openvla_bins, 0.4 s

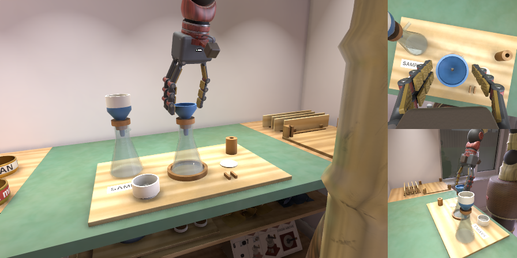R -23 -69 606, -14 83 53, 85 -17 50, 82. Camera 310, -3 -96 -26

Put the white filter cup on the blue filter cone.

132 108 111 128 127 128 159
